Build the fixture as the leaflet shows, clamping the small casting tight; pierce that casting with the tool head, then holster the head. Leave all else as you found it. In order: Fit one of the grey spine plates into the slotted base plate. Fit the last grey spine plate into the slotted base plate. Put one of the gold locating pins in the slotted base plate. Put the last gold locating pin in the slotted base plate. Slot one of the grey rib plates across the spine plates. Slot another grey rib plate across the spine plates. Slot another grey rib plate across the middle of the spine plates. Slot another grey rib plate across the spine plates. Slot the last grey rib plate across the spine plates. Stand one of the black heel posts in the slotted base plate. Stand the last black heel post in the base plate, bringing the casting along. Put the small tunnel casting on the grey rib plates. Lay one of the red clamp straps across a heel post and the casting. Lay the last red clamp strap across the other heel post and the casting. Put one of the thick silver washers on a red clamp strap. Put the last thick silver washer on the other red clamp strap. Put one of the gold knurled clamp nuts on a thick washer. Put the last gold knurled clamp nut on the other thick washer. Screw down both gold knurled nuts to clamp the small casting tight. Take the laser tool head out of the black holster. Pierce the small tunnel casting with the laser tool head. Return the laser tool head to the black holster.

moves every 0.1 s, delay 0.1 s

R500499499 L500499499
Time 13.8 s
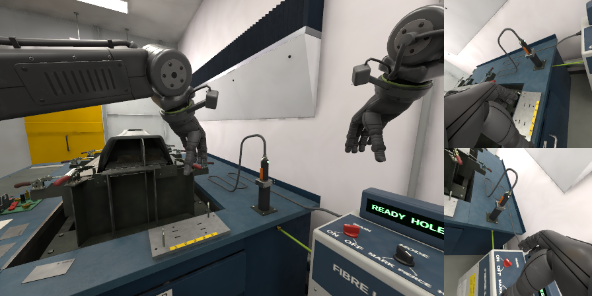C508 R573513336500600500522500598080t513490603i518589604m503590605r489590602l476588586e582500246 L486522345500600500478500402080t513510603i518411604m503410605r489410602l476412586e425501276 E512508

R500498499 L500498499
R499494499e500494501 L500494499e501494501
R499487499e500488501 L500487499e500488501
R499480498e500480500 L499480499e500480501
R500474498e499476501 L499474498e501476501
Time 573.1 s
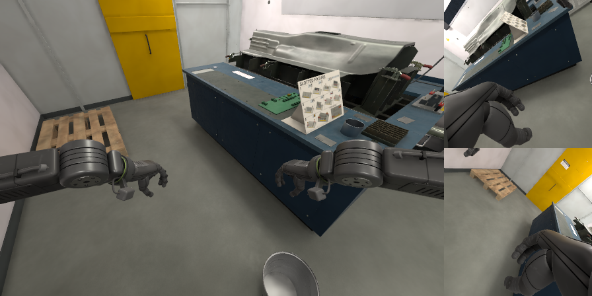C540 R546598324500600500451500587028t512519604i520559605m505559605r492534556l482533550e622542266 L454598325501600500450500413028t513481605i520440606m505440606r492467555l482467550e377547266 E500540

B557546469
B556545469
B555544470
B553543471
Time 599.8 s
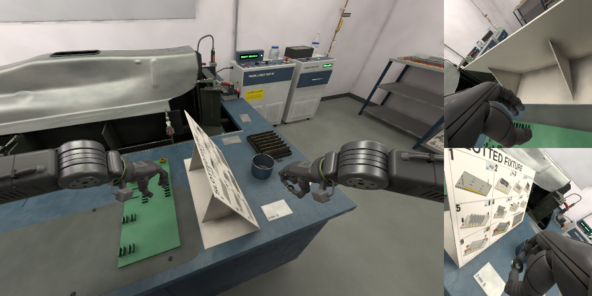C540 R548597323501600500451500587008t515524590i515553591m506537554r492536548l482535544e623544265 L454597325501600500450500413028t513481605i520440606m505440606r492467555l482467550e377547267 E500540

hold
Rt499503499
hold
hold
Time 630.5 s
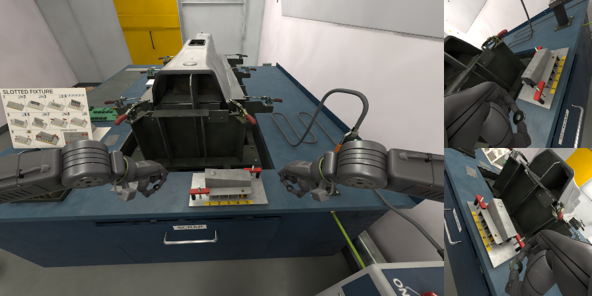C540 R548598323501600500451501587008t515524591i515552592m506537554r492536548l482535544e624544264 L455598324500600500449500414009t515476591i515447592m505462554r491465548l482465543e378547267 E500540

B505488503
Rt501504498i501496498 B503493502
hold
hold
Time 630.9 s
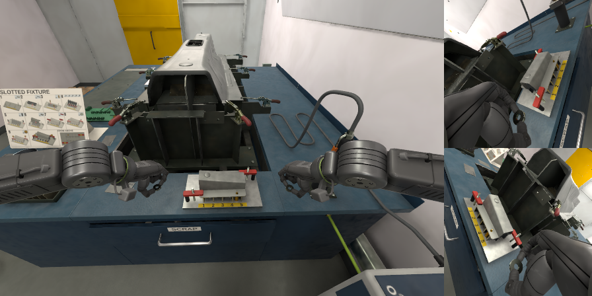C540 R548598323501600500451501587008t515524591i515552592m506537554r492536548l482535544e623544264 L455598324500600500449500414009t515476591i515447592m505462554r491465548l482465543e377547267 E500540

L500500499500499500500
L506506506501495500500
L515513513502490500500
L522520520503485501500
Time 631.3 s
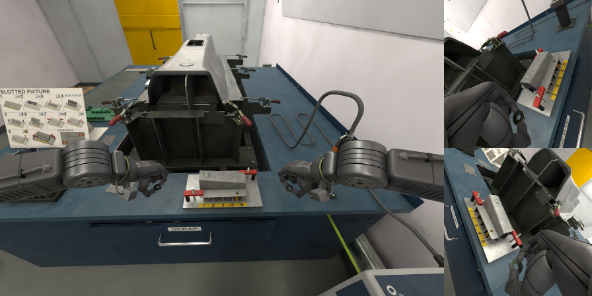C540 R548598324501600500451501587008t515524591i515552592m506537554r492536548l482535544e623544264 L456599326500600500452500412009t515476591i515447592m505462554r491465548l482465543e380547271 E500540

L527524524503481501500
L530526527504479500500
L531526527504478500500
L530528525504479500500
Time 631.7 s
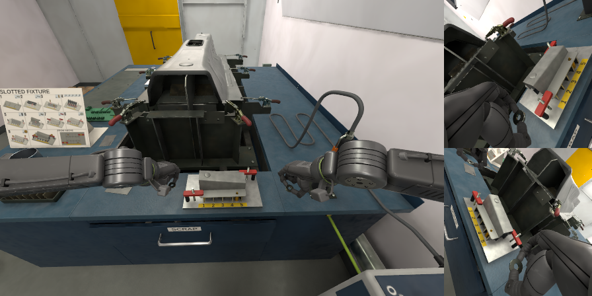C540 R548598323501600500451501587008t515524591i515552592m506537554r492536548l482535544e623544264 L465607334499600503472502404009t515476591i515447592m505462554r491465548l482465543e390549287 E500540

L526529522504482500500e542515539
L519531515503487500500
L510530508
L504521503
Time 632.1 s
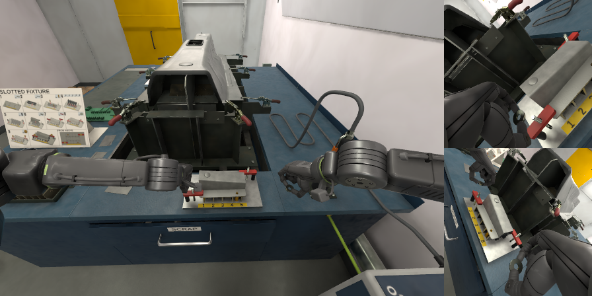C540 R548598323501600500451501587008t515524591i515552592m506537554r492536548l482535544e623544264 L473617341498600505492505400009t515476591i515447592m505462554r491465548l482465543e401555297 E500540

L500510500501499500500
hold
hold
hold
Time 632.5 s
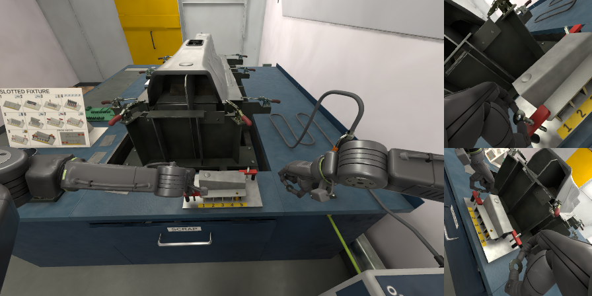C540 R548598323501600500451501587008t515524591i515552592m506537554r492536548l482535544e623544264 L474621342497600506493506400009t515476591i515447592m505462554r491465548l482465543e402556298 E500540

L500501500500500501500
L500501500499500502500
L501502500499500503500
L501501500499499503500
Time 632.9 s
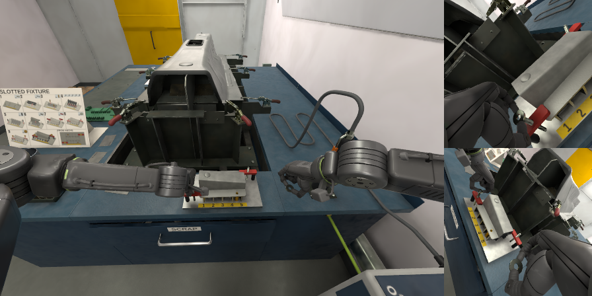C540 R548598323501600500451501587008t515524591i515552592m506537554r492536548l482535544e623544264 L474622342496600505493505400009t515476591i515447592m505462554r491465548l482465543e403556299 E500540

hold
L500500500
L499499500500500500500
hold
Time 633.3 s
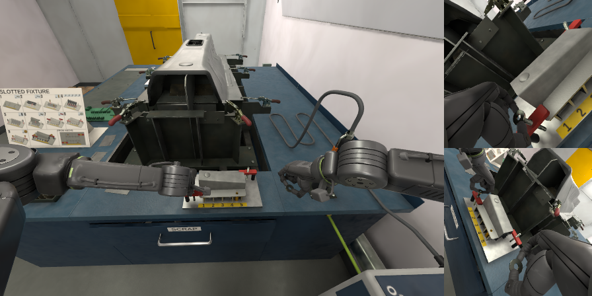C540 R548598323501600500451501587008t515524591i515552592m506537554r492536548l482535544e623544264 L474622342494600505494504400009t515476591i515447592m505462554r491465548l482465543e404556299 E500540

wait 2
L500500499
L500502498499501500500
L500503498
L500505499
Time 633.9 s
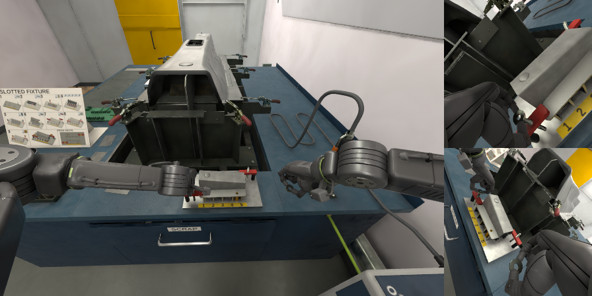C540 R548598323501600500451501587008t515524591i515552592m506537554r492536548l482535544e623544264 L474623342494600504493504400009t515476591i515447592m505462554r491465548l482465543e404556299 E500540

L499505499
L499506499
L499506499
L500506499
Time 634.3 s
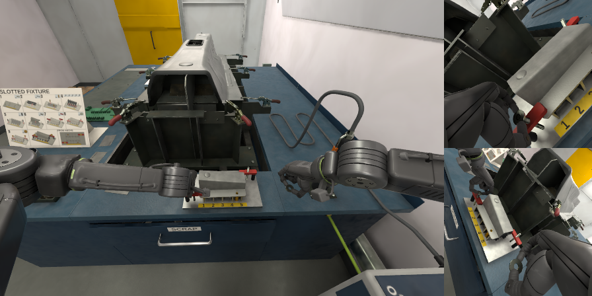C540 R548598323501600500451501587008t515524591i515552592m506537554r492536548l482535544e623544264 L474625342494600504493503400009t515476591i515447592m505462554r491465548l482465543e404558299 E500540

L500506499
L500506499
L499506499
L499506499
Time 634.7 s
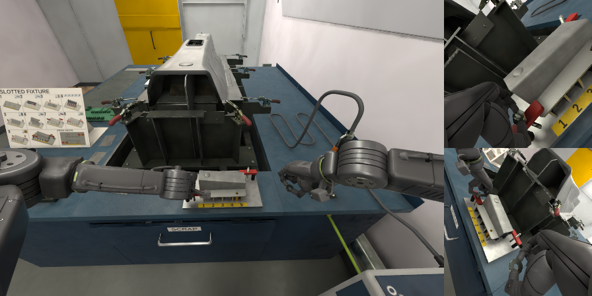C540 R548598323501600500451501587008t515524591i515552592m506537554r492536548l482535544e623544264 L474627342494600504493503400009t515476591i515447592m505462554r491465548l482465543e405559299 E500540

L499505499
hold
hold
hold
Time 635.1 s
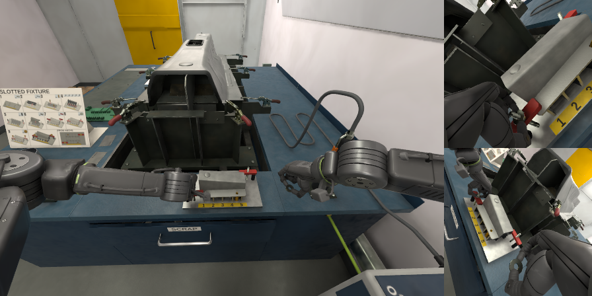C540 R548598323501600500451501587008t515524591i515552592m506537554r492536548l482535544e623544264 L474629342494600504493503400009t515476591i515447592m505462554r491465548l482465543e405560299 E500540

Lt500497498i501503498
Lt500499500i500501500
Lt500501500i500499500
Lt500502500i500499500
Lt500502500i500498500
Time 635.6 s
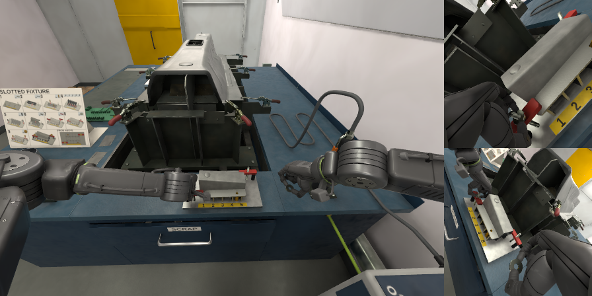C540 R548598323501600500451501587008t515524591i515552592m506537554r492536548l482535544e623544264 L474629342494600504493503400010t515477591i515446592m505462554r491465548l482465543e405560299 E500540

Lt500503500i500498500
Lt499504500i499497500
Lt499502500i499496500m500501503r500500502l500501502
Lm500500505r500500503l501502503
